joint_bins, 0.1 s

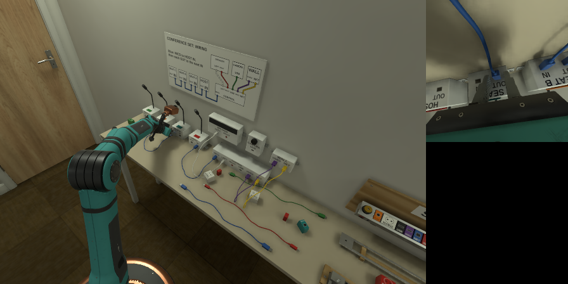R joints -47 17 99 -49 34 70, 720 565 38, 70 14 -70, -19 98 1, 30. Base. Camera 180 -367 880, 53 54 -65, 74 -67 5

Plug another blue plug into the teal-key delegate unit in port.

127 123 132 129 128 125 69 128 128 128
